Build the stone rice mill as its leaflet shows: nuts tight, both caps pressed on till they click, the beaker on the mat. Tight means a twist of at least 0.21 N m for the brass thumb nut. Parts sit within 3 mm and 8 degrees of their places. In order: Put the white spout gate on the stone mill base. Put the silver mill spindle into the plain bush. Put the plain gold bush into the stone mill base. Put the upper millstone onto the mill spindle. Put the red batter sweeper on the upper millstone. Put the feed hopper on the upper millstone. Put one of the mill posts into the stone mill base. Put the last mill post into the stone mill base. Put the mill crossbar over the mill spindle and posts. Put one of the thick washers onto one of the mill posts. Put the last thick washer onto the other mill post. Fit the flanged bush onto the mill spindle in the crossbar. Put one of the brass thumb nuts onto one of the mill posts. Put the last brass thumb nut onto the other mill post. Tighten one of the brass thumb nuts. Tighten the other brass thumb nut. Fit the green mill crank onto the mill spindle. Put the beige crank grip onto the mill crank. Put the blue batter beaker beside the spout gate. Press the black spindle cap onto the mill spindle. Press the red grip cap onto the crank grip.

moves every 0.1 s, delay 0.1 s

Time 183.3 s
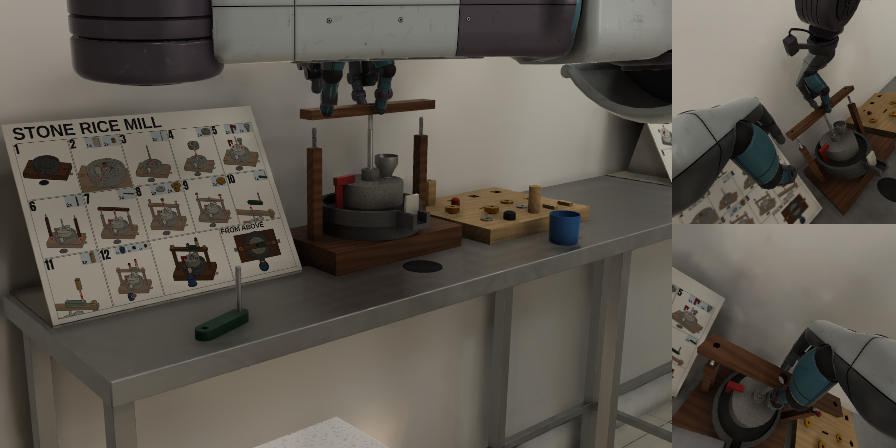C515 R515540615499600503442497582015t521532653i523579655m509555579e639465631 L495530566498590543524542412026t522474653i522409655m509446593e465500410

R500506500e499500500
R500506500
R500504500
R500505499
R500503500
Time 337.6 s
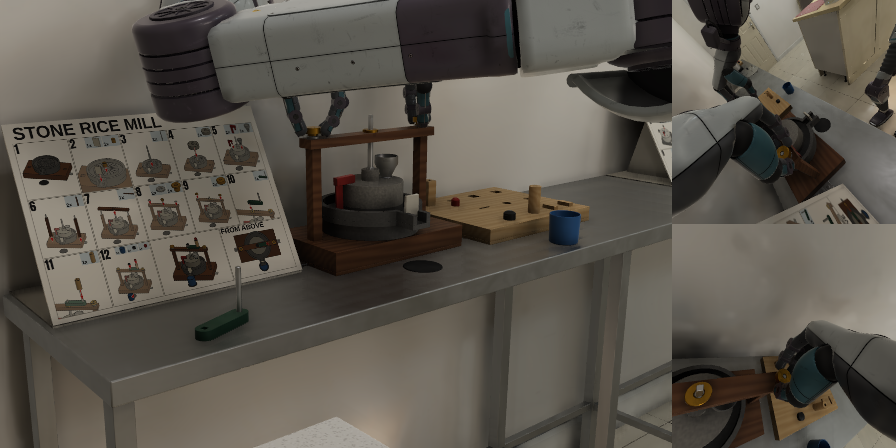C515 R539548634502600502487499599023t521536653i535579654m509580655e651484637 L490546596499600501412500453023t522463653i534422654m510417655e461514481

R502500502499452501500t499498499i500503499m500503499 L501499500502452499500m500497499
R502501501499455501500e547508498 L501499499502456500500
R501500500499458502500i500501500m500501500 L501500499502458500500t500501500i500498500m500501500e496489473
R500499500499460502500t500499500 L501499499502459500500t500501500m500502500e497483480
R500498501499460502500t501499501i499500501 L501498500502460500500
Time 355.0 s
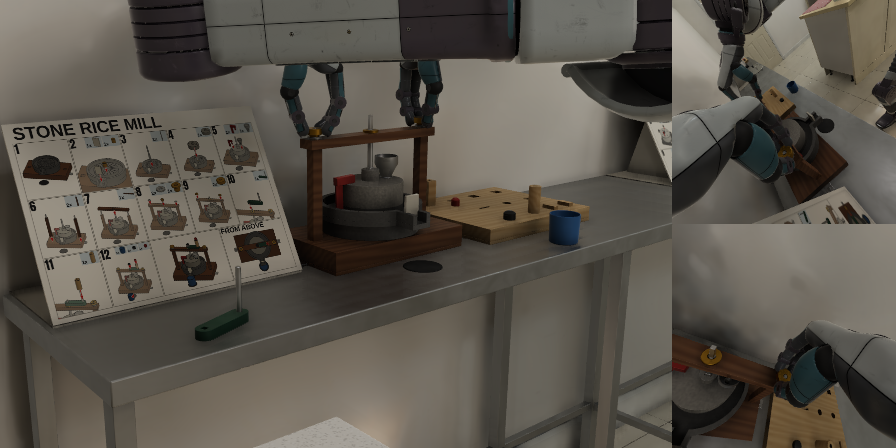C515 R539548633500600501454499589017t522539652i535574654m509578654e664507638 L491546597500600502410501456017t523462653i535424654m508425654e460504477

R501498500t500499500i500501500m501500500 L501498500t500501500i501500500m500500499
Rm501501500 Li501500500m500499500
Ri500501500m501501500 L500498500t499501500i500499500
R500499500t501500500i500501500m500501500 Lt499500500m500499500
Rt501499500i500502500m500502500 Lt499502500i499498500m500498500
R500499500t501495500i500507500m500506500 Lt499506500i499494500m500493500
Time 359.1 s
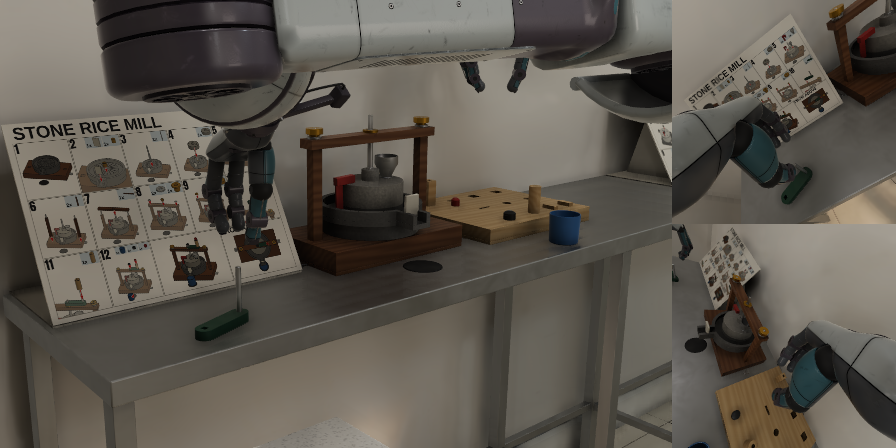C515 R575534646499600501402499519040t521528653i534588654m510588655e712502626 L467572524498600504562504421041t521472653i534412655m509411654e476501387

L486514477500483501500
L488518480499486501500
L489526482499486501500
L491534486500488500500
L495538493500493500500
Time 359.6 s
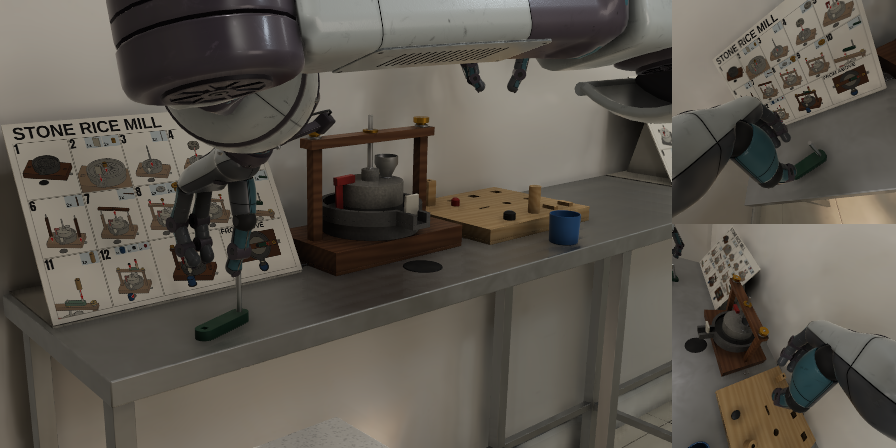C515 R575534646499600501402499519040t521528653i534588654m510588655e712502626 L460581513497600503581504442041t521472653i534412655m509411654e479501383

L498535498
L500527501
L500518500
L500510500
L500505500
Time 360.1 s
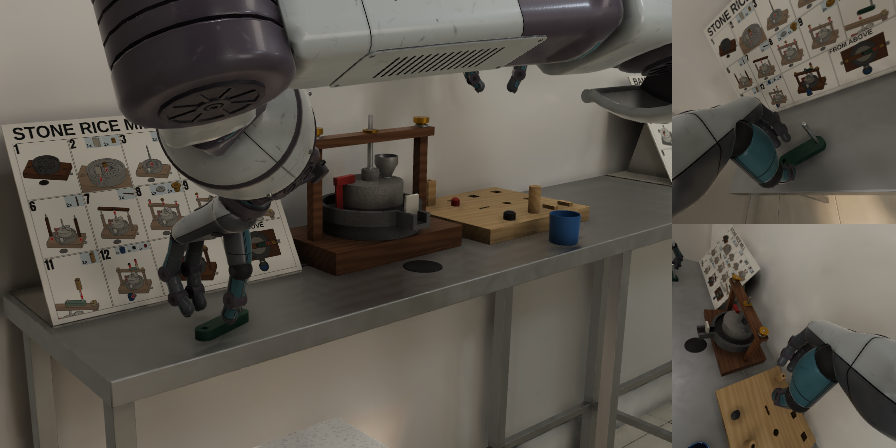C515 R575534646499600501402499519040t521528653i534588654m510588655e712502626 L458596511497600503585504447041t521472653i534412655m509411654e477504386

hold
L500501500
hold
hold
hold
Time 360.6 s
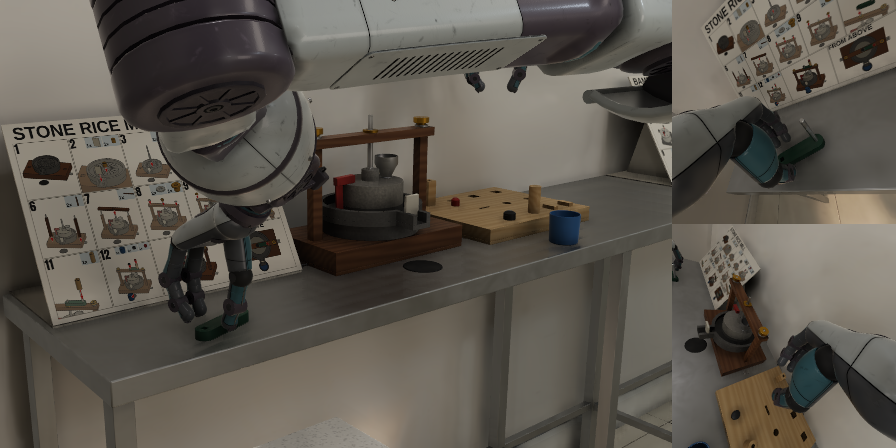C515 R575534646499600501402499519040t521528653i534588654m510588655e712502626 L458598511497600503585504447041t521472653i534412655m509411654e477504387

L500505500t500497500i499503500m500502500
L500510501t500495500i499505500m500504500
L500511501i500505500m500504500
L500507500t500496500i500505500m500504500
Lt500496500i500505500m500504500
L501502499i500505500m500504500
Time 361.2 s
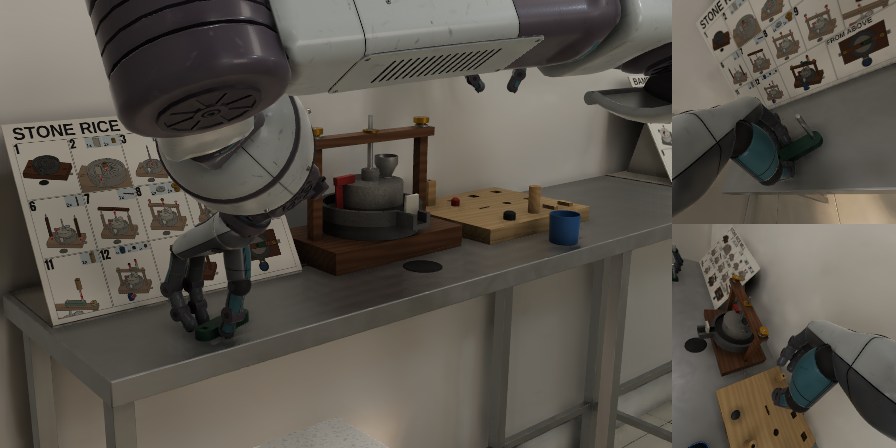C515 R575534646499600501402499519040t521528653i534588654m510588655e712502626 L458601512497600503585504447031t521468653i534417655m509415654e476505388

Lt500496500i500505500m500504500
Lt500496500i500506500m500504500
Lt500501500i500500499m500504501
Li500499500m500504501
Lt500500499m500505500
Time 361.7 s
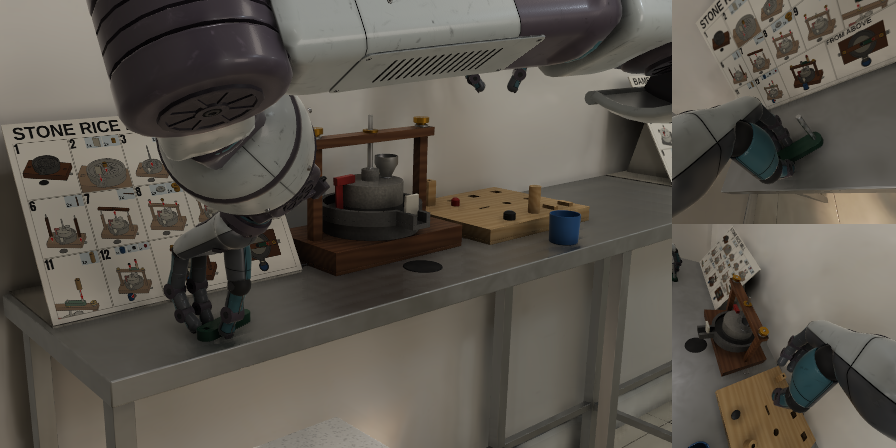C515 R575534646499600501402499519040t521528653i534588654m510588655e712502626 L459601512497600503585504447024t521466654i534422655m509421654e476505388

Lt501487497i499508498m500504497
Lt502474493i498514496m499509495
Lt504465488i498517494m499513493
hold
Lm499514494
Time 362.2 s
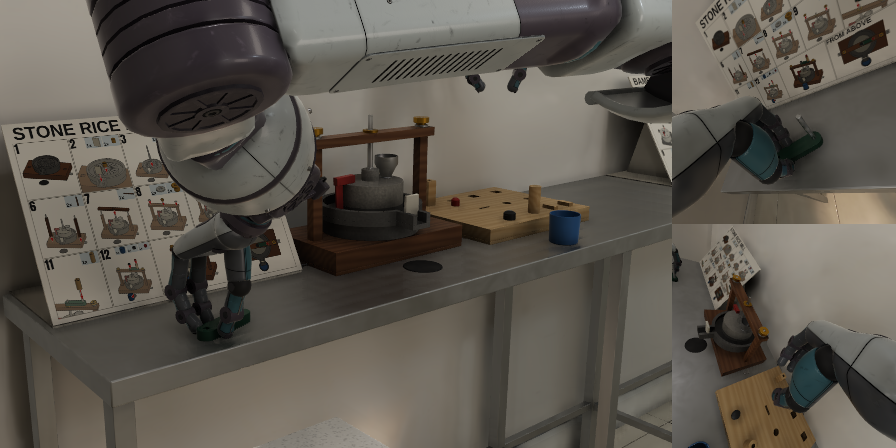C515 R575534646499600501402499519040t521528653i534588654m510588655e712502626 L459601512497600503585504447020t521464653i534423654m509423654e476505388

hold
L500496500i497516495
L501486502500501500500
L505477509
L513474520500502500500e492498511
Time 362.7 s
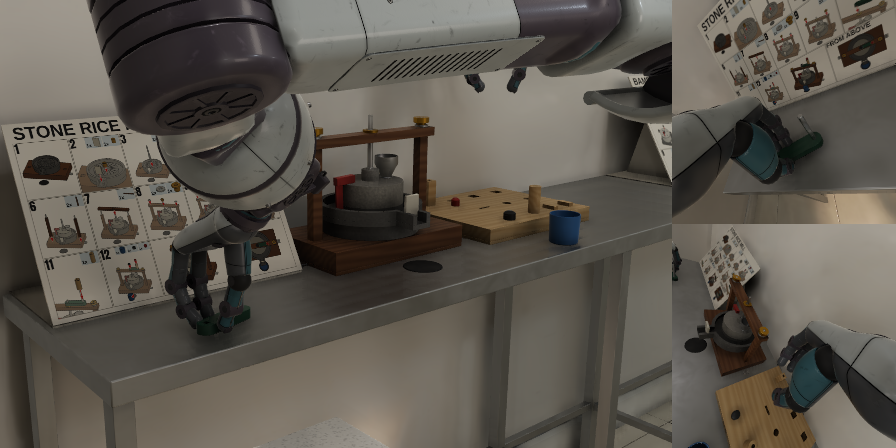C515 R575534646499600501402499519040t521528653i534588654m510588655e712502626 L459598512497600503584504446020t521463653i534423655m509423654e476505387

L521474531500503500500
L526472540501504500500
L529472544500504499500
L530472543500504499500
L529471543500505499500e481502543
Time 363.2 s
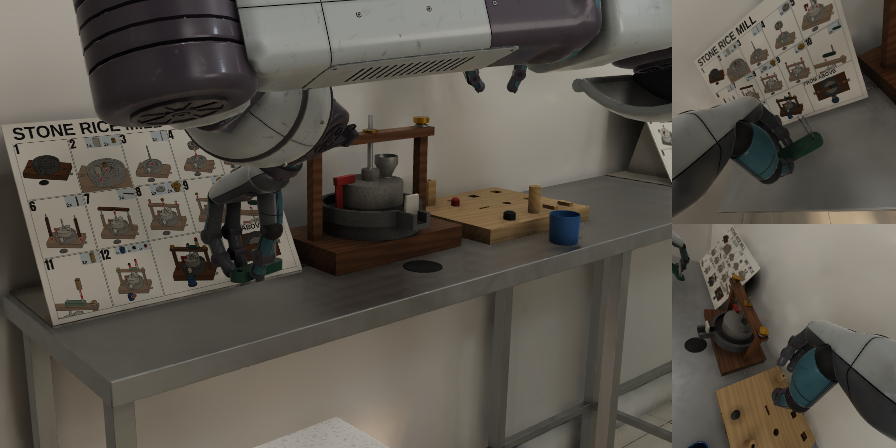C515 R575534646499600501402499519040t521528653i534588654m510588655e712501626 L470585529498600503582504442020t521463653i534423655m509423654e470506398

L529471542501505499500e483501544
L529471543501504499500e483499547
L529473542501504499500e485498549
L529471543501504500500
L528471542500504500500
